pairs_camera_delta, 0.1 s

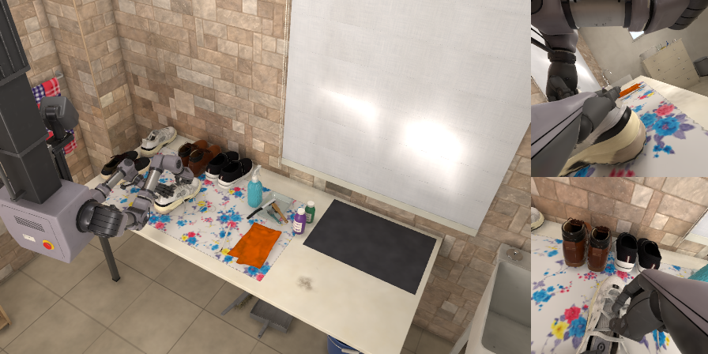R -441 28 2249, -35 67 66, 73 -25 64, 2, tips 15 34 125, 21 59 125, 5 44 74, -11 40 66, -27 37 60. L -560 131 2239, 38 86 33, -84 17 51, 30, tips 56 -103 75, 30 -143 97, 5 -153 102, -20 -145 98, -44 -123 85. Base. Camera 2333, 2 -77 -64

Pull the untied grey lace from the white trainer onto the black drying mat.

R: position x=-6 y=+14 z=+11 rotation rx=-0.3 ry=+0.3 rz=+0.6 grip=+1 thumb thumb_x=+0 thumb_y=+0 thumb_z=+0 index index_x=+1 index_y=+0 index_z=+0 middle middle_x=+0 middle_y=+0 middle_z=+0 ring ring_x=+0 ring_y=+0 ring_z=+0 little little_x=+0 little_y=+0 little_z=-1 | L: position x=-8 y=+14 z=+7 rotation rx=-0.9 ry=-2.7 rz=+1.9 grip=-16 thumb thumb_x=-5 thumb_y=-2 thumb_z=-1 index index_x=-3 index_y=+5 index_z=+5 middle middle_x=+0 middle_y=+0 middle_z=+0 ring ring_x=+3 ring_y=+13 ring_z=+12 little little_x=+1 little_y=+3 little_z=+4 | base forward=+0 left=+0 turn_left=+0.0
